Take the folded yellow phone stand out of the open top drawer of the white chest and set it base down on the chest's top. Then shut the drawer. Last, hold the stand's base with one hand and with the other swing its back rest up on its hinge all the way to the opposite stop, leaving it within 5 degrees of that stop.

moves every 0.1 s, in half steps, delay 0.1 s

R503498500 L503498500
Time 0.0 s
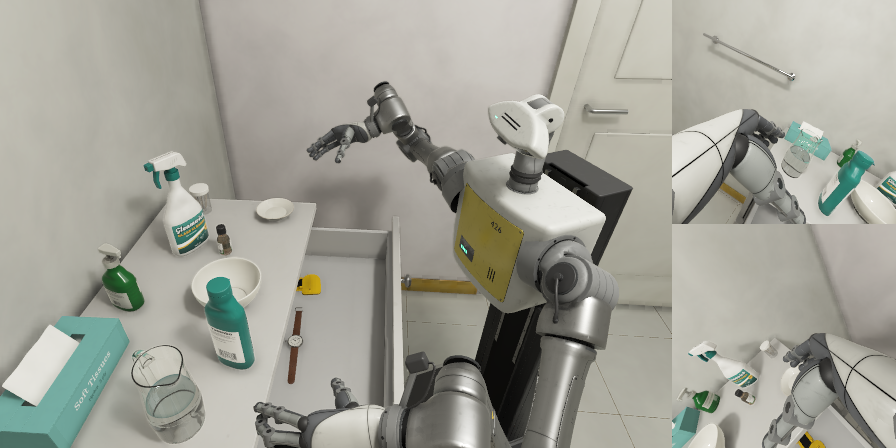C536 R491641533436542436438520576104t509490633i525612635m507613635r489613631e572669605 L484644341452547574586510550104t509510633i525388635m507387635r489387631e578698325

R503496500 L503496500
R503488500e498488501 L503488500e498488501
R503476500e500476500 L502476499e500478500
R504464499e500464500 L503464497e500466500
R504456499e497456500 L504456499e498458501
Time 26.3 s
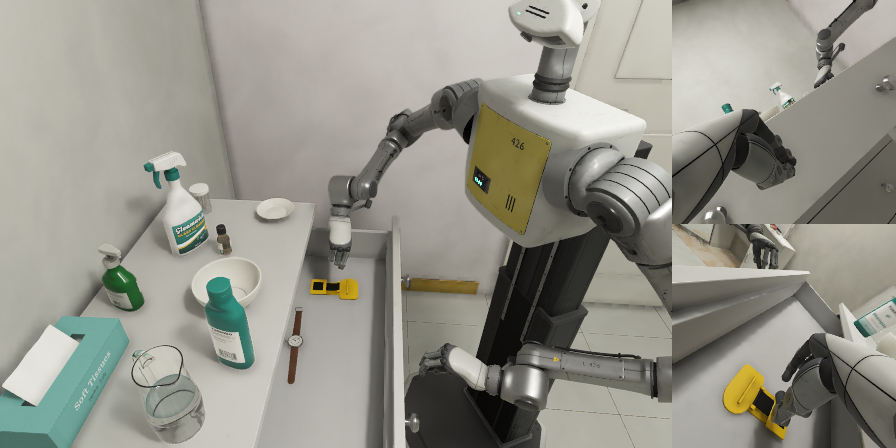C536 R501719501486599500498500400009t517532622i518569624m507547580r489543571e560648590 L553727412436571531563571469000t517458634i525448635m507446635r489444631e672669361

R490522495t498489500i499511500 Li501497500
R492524497501502502500t498489503i499511502 Li500497500
R492524497t498490505i499511506 Li500498500
R490522495500502500500
R490522495t499495502 Li501498500
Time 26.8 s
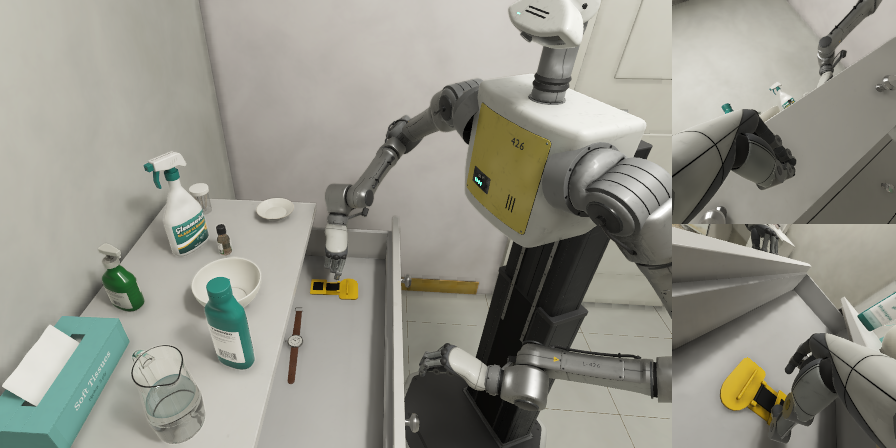C536 R498726500486599501497500400035t514516626i516587628m507547580r489543571e559652587 L553727412436571531563571469000t517458634i525447635m507446635r489444631e672669361

R490522495500502500500
R490524495t500499500
R492522497500502500500t500500501
R492520497t500500501 Li500497500
R495512497498502501500 Li500497500
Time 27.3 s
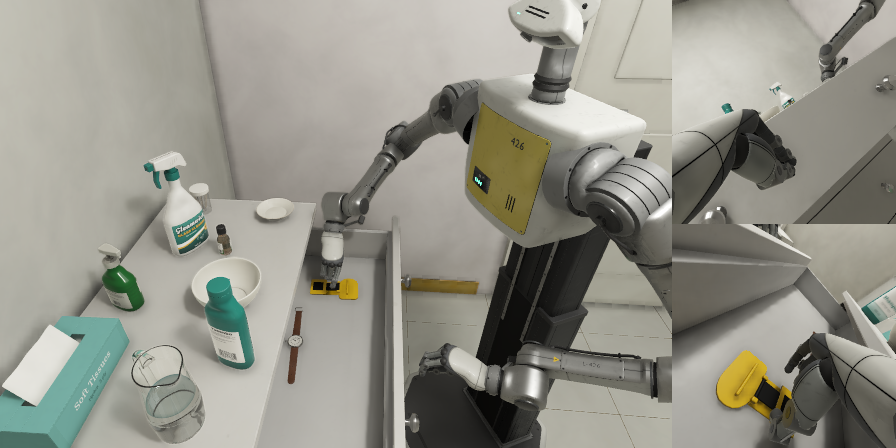C536 R495732499487599501495500400038t513513628i516589630m507547580r489543571e558656584 L553727412436571531563571469000t517458634i525448635m507446635r489444631e672669361

R497506500 Li501497500
Li501498500
Lt500498499i501498500
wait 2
R509506498
R514516498
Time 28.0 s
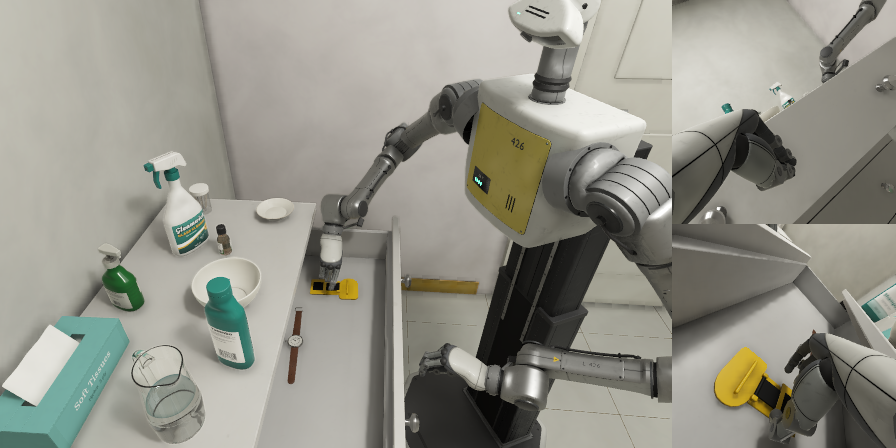C536 R494734499486599500494500400039t513513628i516589630m507547580r489543571e558657583 L553727412436571531563571469000t517458634i525448635m507446635r489444631e672669361

R520528499501502502500
R520536499
R516532500
R506522500500500500500
R500512500
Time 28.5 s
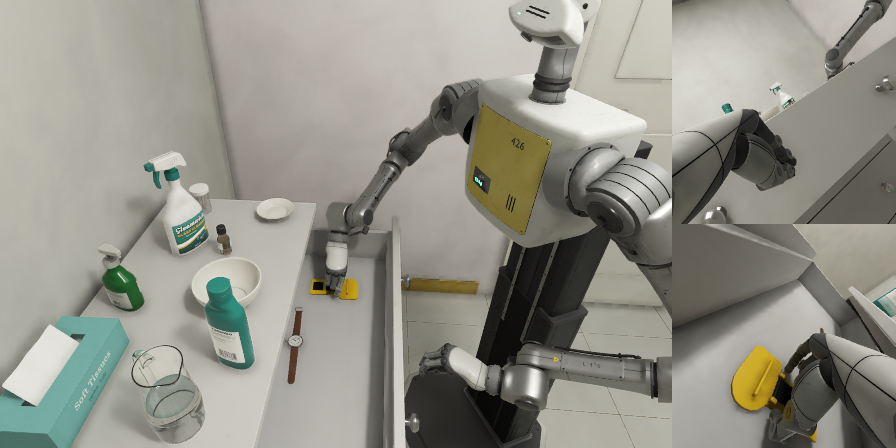C536 R498742499486599501493500400039t513513628i516589630m507547580r489543571e561660581 L553727412436571531563571469000t517458634i525448635m507446635r489444631e672669361

R500506500
hold
Ri500501500 Lt501497499
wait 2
R501508502t501503497i500497497
Rt501505495i500495495
R498510501
